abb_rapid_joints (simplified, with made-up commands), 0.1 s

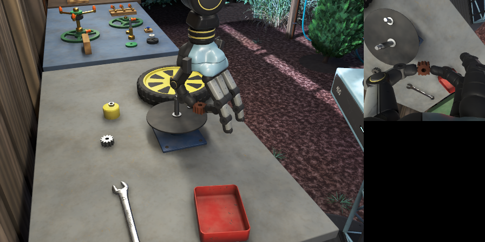R joints 28 20 41 128 -20 39 -124, 538 63 144, -2 0 -100, -87 48 2, 28, tips 0 -28 158, 30 95 176, 0 23 160, -30 95 176. Torso joints 500. Camera 497 767 563, 10 -83 -54, -99 -12 0
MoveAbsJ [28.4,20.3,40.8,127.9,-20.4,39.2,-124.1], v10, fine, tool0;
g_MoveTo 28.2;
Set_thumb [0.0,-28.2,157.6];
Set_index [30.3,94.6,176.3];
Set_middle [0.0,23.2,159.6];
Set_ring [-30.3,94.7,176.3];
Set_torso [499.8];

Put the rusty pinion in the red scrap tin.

MoveAbsJ [21.9,22.3,40.6,128.0,-18.6,38.6,-114.3], v400, fine, tool0;
g_MoveTo 13.2;
Set_thumb [0.0,-12.5,150.5];
Set_index [30.3,94.5,176.2];
Set_middle [0.0,-1.0,146.3];
Set_ring [-30.3,94.6,176.2];
